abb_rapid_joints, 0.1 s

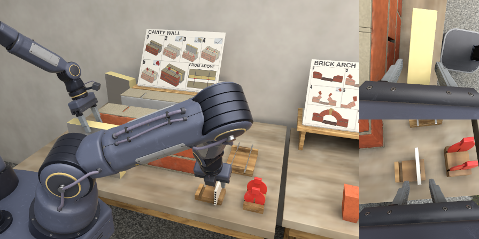R joints 67 48 40 111 -111 19 51, 471 -398 113, 50 3 -86, 6 -100 0, 41. L joints 3 41 8 96 -9 43 -76, 502 118 217, 2 -33 -95, -100 -7 0, 69. Torso joints 563. Base. Camera -339 -636 766, 82 37 -44, 41 -91 -2
T_ROB_R: MoveAbsJ [67.0,47.7,40.1,110.8,-111.0,19.3,50.8], vmax, fine, tool0;
T_ROB_R: g_MoveTo 41.2;
T_ROB_L: MoveAbsJ [2.7,40.9,7.7,95.7,-9.1,42.7,-76.2], vmax, fine, tool0;
T_ROB_L: g_MoveTo 68.8;
Set_torso [562.6];
Set_base [0.0,0.0,0.0];

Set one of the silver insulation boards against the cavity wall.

T_ROB_L: MoveAbsJ [2.8,41.3,7.7,95.7,-9.2,42.3,-76.3], vmax, fine, tool0;
